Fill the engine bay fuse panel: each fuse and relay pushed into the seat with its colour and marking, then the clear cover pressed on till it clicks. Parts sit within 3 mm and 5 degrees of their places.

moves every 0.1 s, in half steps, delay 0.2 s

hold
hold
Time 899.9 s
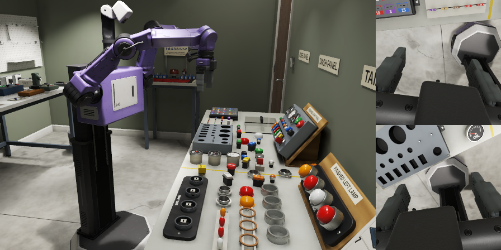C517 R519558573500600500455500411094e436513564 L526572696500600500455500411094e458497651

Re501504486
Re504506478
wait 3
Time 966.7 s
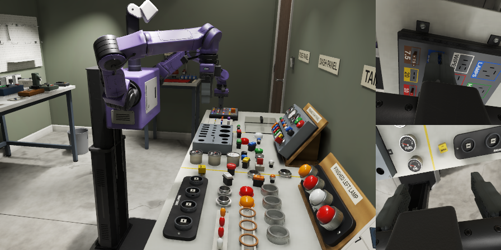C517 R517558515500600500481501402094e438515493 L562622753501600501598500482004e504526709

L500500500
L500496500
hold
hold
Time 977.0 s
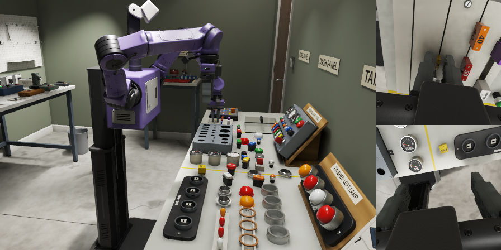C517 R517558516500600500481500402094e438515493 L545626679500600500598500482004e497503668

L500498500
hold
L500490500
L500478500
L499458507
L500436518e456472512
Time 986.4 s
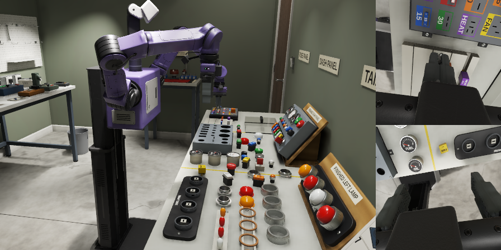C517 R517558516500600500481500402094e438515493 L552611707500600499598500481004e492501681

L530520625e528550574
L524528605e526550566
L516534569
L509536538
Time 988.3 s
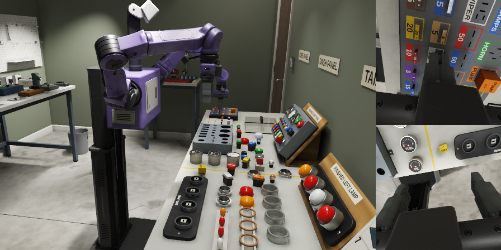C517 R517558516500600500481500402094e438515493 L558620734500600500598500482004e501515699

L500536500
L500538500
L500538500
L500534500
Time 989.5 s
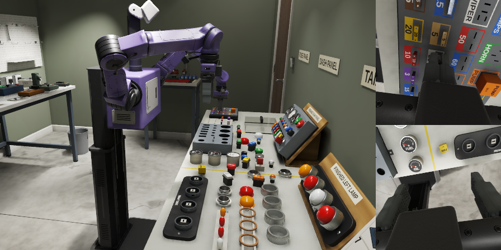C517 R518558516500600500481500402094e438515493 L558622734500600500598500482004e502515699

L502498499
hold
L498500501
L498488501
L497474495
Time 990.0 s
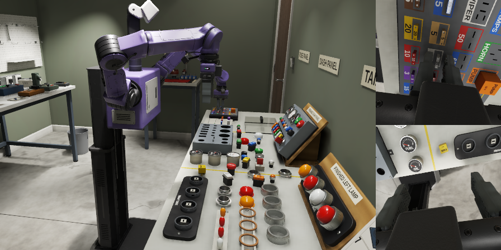C517 R517558516500600500481500402094e438515493 L559621734500600500598500482018e502515699

L491464466
L484462431
L476468395
L470476371
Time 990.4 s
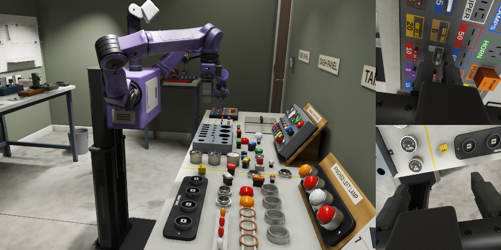C517 R518558516500600500481500402094e438515493 L558618732500600500598500482018e499511696

L465484358
L463492352e468456422
L462498351
L462502351
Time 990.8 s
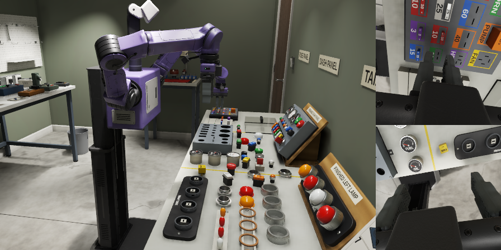C517 R518558516500600500481500402094e438515493 L554614715500600500598500482018e496505687

L462506351
L462510351
L464514350
L465520356
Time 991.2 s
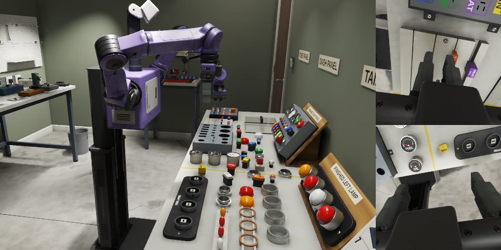C517 R517558516500600500481500402094e438515493 L548614689500600500598500482018e491499671

L469536376
L476552404
L484558440
L493554470
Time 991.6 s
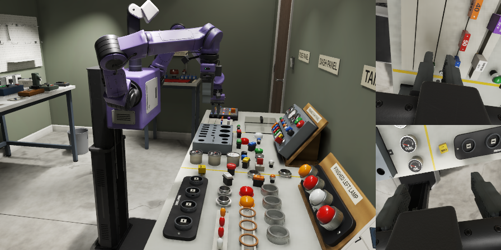C517 R517558516500600500481500402094e438515493 L543617668500600501598500482018e489499660

L498536488
hold
hold
hold
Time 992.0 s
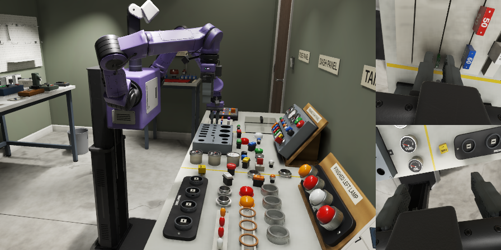C517 R518558516500600500481500402094e438515493 L541625662500600500598500482018e493501658

hold
hold
L501500502500500500482
hold
hold
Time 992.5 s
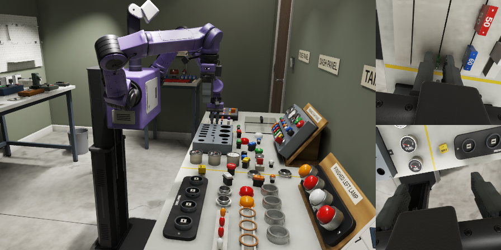C517 R518558516500600500481500402094e438515493 L542626662500600500598500482018e494502658

hold
hold
hold
L500500500
hold
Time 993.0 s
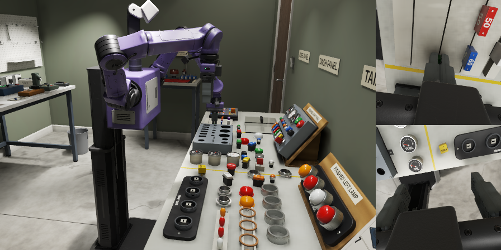C517 R517558516500600500481500402094e438515493 L541626662500600500598500482004e494502659

L500496500
L500486500
L500472504
L506454524
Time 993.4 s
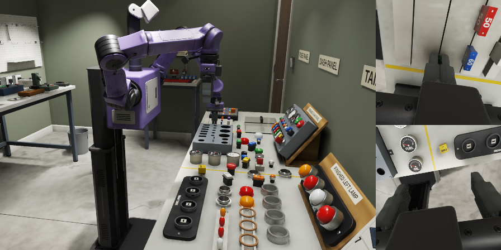C517 R518558516500600500481500402094e438515493 L541625662500600500598500482004e493501658

L513444550
L522448584
L529462614
L532476633
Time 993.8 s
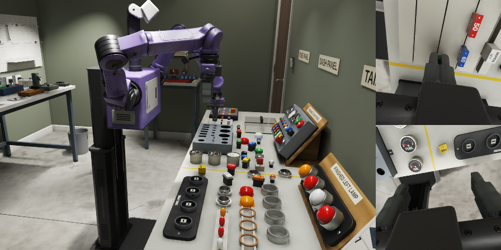C517 R517558516500600500481500402094e438515493 L543619666500600500598500482004e490499660

L534486641
L535494642e524518580
L535500642
L535508642
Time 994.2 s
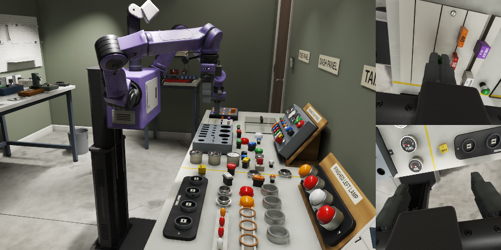C517 R518558516500600500481500402094e438515493 L548614689500600499598500482004e492500673

L532514637
L527522610
L518526581
L511520546
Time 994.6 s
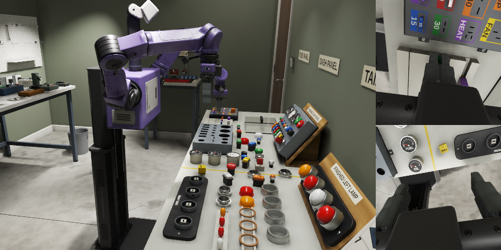C517 R518558516500600500481500402094e438515493 L554616710500600499598500482004e496505685

hold
hold
hold
hold
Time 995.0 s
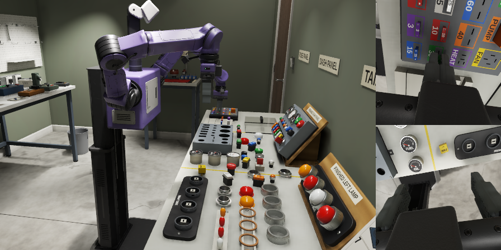C517 R518558516500600500481500402094e438515493 L555618715500600500598500482004e498507688

hold
L500504500
L500506500
L500510500
L500514500
L500518500
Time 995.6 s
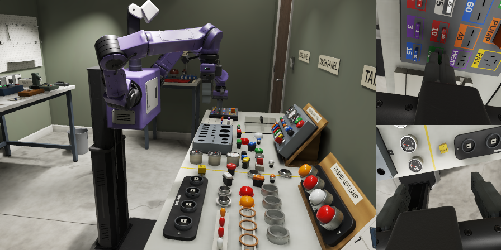C517 R517558516500600500481500402094e438515493 L555619715500600500598500482004e499508689

L500520500
L500524500
L500528500
L500534500
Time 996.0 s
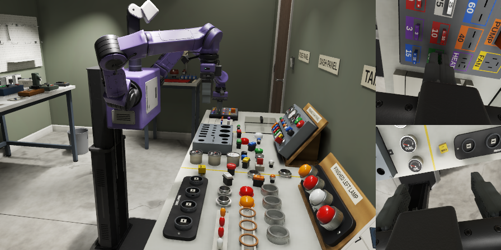C517 R517558516500600500481500402094e438515493 L555620715500600500598500482004e500508689

L500538500
L500536500
L500530500
L500514500
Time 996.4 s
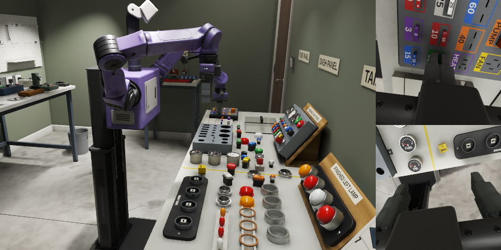C517 R517558515500600500481500402094e438515493 L555622715501600501598499482004e501509689

L500498500
L500494500
hold
hold
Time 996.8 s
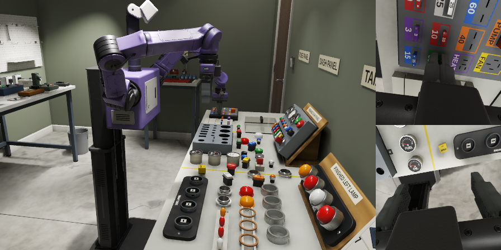C517 R517558516500600500481500402094e438516493 L555622715500600500598500482004e500509689

hold
hold
hold
L500496500500500500514
L500498500
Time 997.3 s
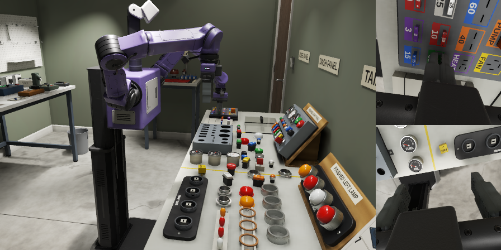C517 R518558516500600500481500402094e438515493 L555622715500600500598500482004e500509689

hold
L499500498
L500488500
L500474496500500500503
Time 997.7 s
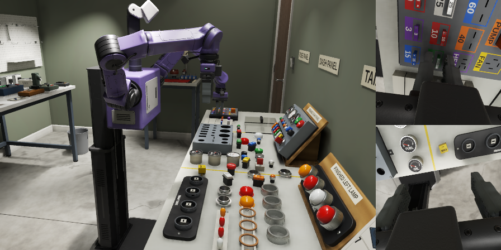C517 R517558516500600500481500402094e438515493 L555621715500600500598500482018e500509689

L501464468
L504462435
L508474399
L508492378
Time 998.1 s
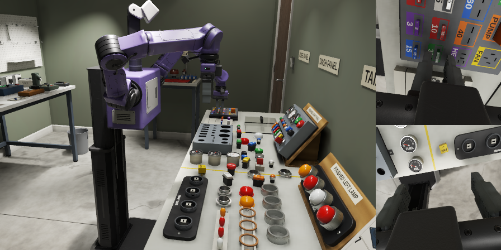C517 R517558516500600500481500402094e438515493 L555617712500600500598500482021e498506686

L508516383
L506536400
L503550433
L501556463
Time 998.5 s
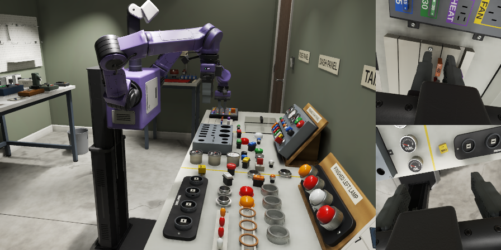C517 R517558516500600500481500402094e438515493 L557617694500600501598500482021e499504676

L500542487
L500526496
hold
hold
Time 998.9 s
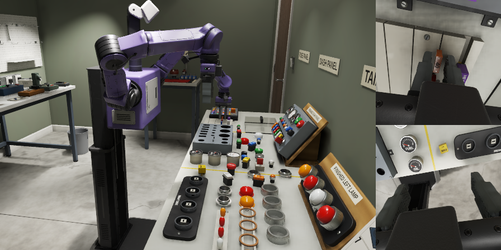C517 R518558516500600500481500402094e438515493 L557625690500600500598500482021e502507674

hold
L500500500500500500479
hold
hold
hold
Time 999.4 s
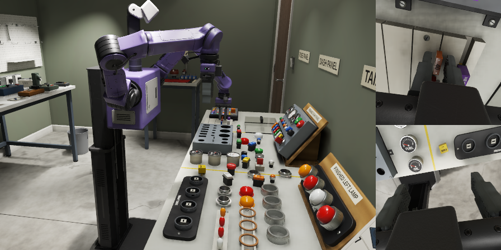C517 R517558516500600500481500402094e438515493 L557625689500600500598500482008e503508674

hold
hold
L500494500e496496509
L500478500e486488507
L501460506e476480506
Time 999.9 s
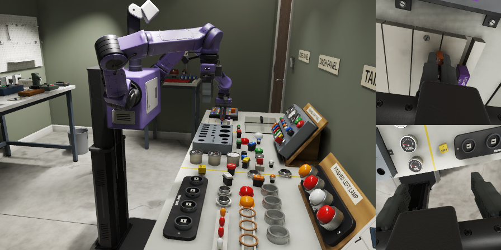C517 R517558516500600500481500402094e438515493 L557625689500600500598500482008e503508674

L508442528
L516434555
L525444591
L534462620
